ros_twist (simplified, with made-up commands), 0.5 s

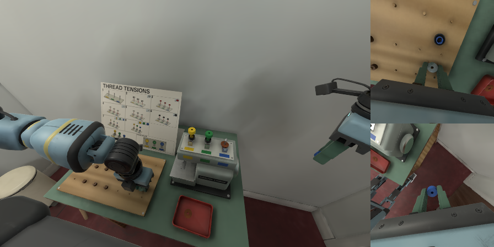R 448 -267 252, 1 0 -100, 75 -66 0, 25. L 353 225 12, 0 0 -100, 0 -100 0, 25. Base. Head 13 41. Camera 204 19 504, 73 17 -66, 23 -97 0

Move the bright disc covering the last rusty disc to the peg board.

right_twist: {linear: {x: 0.000, y: 0.000, z: 0.000}, angular: {x: 0.00, y: 0.00, z: 0.00}}
right_gripper: {position: 0.018}
left_twist: {linear: {x: 0.000, y: 0.000, z: 0.000}, angular: {x: 0.00, y: 0.00, z: 0.00}}
left_gripper: {position: 0.040}
cmd_vel: {linear: {x: 0.000, y: 0.000}, angular: {z: 0.000}}
head: {pan: 0.00, tilt: 0.00}
